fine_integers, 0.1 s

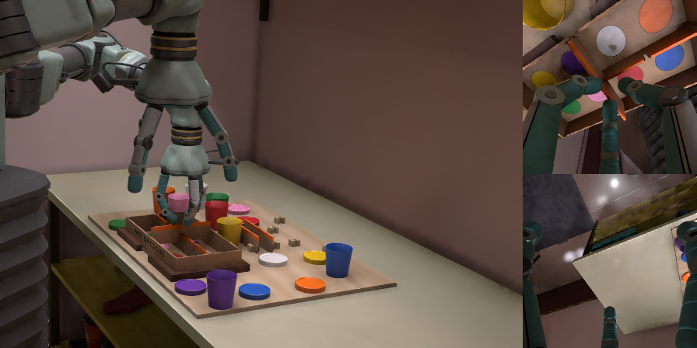R 449 57 311, 0 0 -100, 0 100 0, 142, tips 0 -82 147, 71 41 147, -71 41 147. L 218 511 87, 0 -1 -100, 80 -60 0, 21, tips 0 19 147, 16 -9 146, -16 -9 147. Base. Camera 1019 -914 598, -40 88 -25, 90 42 6
44930,5684,31090,-37,-31378,11,14210,0,-8181,14668,7068,4080,14675,-7069,4079,14675,21787,51099,8655,28024,14116,-66,2127,0,1883,14685,1642,-913,14648,-1585,-912,14664,0,0,0

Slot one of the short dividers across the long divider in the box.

44870,5708,31125,-37,-31392,-5,14210,0,-8180,14669,7067,4079,14675,-7068,4079,14675,21806,51116,7282,28019,14109,-41,2155,0,1894,14685,1664,-912,14645,-1603,-910,14660,5,-4,2
